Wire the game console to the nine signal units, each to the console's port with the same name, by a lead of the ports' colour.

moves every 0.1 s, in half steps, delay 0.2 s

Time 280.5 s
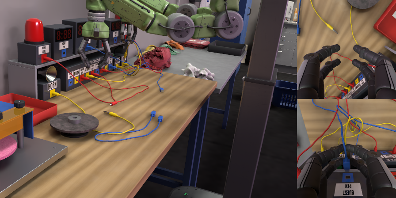C519 R484574688501600499463500407000t518491645i518504644m482513646r482487646e554532664 L461574544500600500401500486027t519522647i518479646m482479646r482521646e534536553

hold
hold
hold
hold
hold
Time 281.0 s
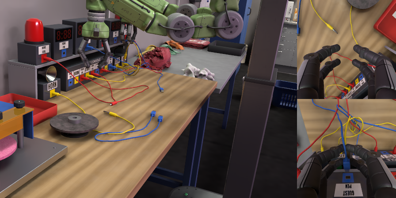C519 R484574688501600499463500407000t518491645i518504644m482513646r482487646e554532664 L461574544500600500401500486027t519522647i518479646m482479646r482521646e534536553

hold
R497506499507502519500
R492512498515504537500
R495510499513502534500
R494502501509502523500
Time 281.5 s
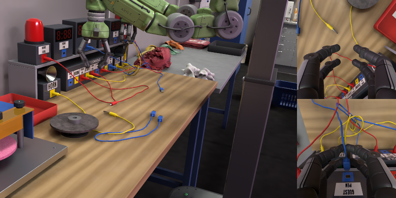C519 R483576688492600503462500407000t518491645i518504644m482513646r482487646e560540662 L461574544500600500401500486027t519522647i518479646m482479646r482521646e534536553

R491502505
R487500505502500503500
R489500504
R493500504
R495498503
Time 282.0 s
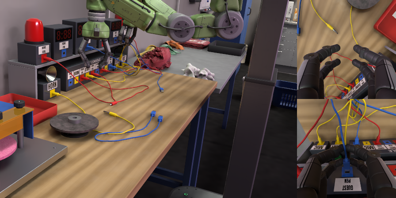C519 R479577689478597509462500408000t518491645i518504644m482513646r482487646e562544661 L461574544500600500401500486027t519522647i518479646m482479646r482521646e534536553

R495496503
hold
hold
hold
hold
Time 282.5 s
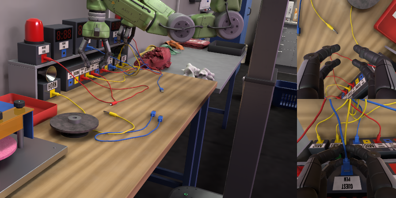C519 R479577689478597509461500408000t518491645i518504644m482512646r482487646e561544661 L462573544499600500401499486027t519522647i518479646m482479646r482521646e534536553

hold
R493496504t500519490i500475484m500468482r500533482
R488498507t500522487i500470479m500464477r500538477
R485498506t501523486i500469478m500463476r500538476
R482496508
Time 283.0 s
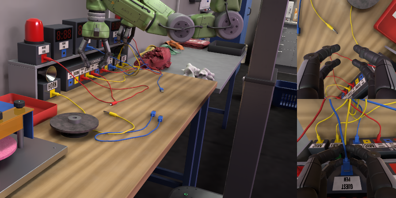C519 R478577690478597509461500408000t518491645i518504644m482512645r482487646e560544662 L461574544499600500401500486027t519522647i518479646m482479646r482521646e534536553

R478496511r500538476
R477496512
R482500508
hold
hold
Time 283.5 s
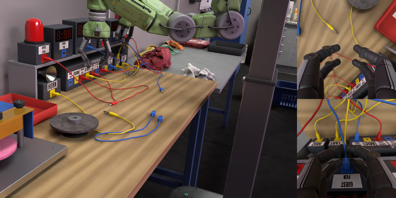C519 R476576690478597509461500408000t518491644i518504644m482512645r482487645e557543663 L462573544499600500401499486027t519522647i518479646m482479646r482521646e534537553

hold
R497498502t501518491i500476485m500470484r500532483
R508498498t501512494i500484491m500478490r500524489
R508500498t501507497i500490495m500484494r500517493
Rt500505498i500494497m500488496r500513495
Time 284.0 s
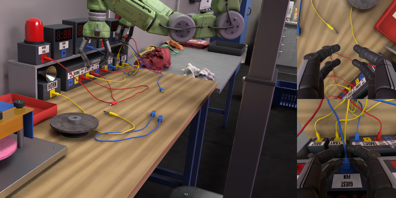C519 R476576690478597509461500408000t518491645i518504644m482512645r482486646e559543662 L461574544500600500401500486027t519522647i518479646m482479646r482521646e534537553

Rt500503499i500497498m500491497r500510496
Rt500501500i500499500m500493498r500508498
Ri500500501m500495498r500507498
Rt501500500i500501501m500496499r500506499
hold
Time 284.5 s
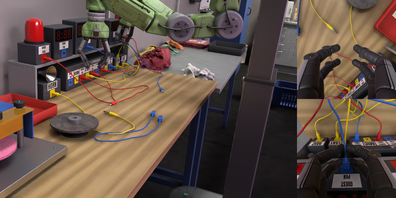C519 R476576690477597510462500408000t518490645i518506645m482513646r482485647e559543662 L461574544500600500401500486027t519522647i518479646m482479646r482521646e534536553

R506500499t500499500i500501500m500497499r500505498
R510500497t500499501r500505499
R511500496i500502501
R510500497
R506498499t500499500m500497500r500505499
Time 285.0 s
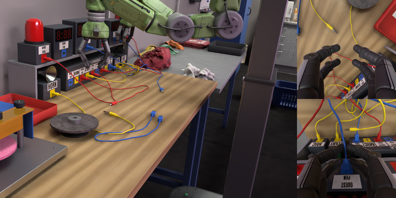C519 R477577690478597509462500408001t519489646i518506645m482514646r482485647e560544662 L461574544500600500401500486027t519522647i518479646m482479646r482521646e534536553

hold
hold
Rm500498499r500504498
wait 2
R504498500
R510498497
R514498496
R514498496r500504499
